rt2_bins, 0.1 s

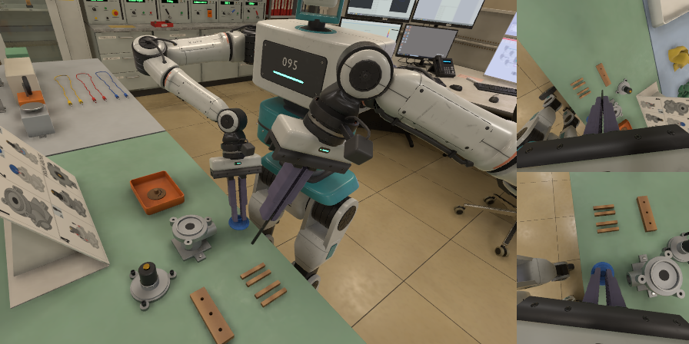R 315 35 60, 16 35 -92, 91 -40 0, 13. L 420 232 281, 24 -24 -94, 86 -39 32, 4. Base. Camera 702 468 612, -59 -57 -57, -73 67 8

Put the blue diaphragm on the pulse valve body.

0 135 126 145 128 129 123 255 128 128 128 128 128 128 255 128 128 128
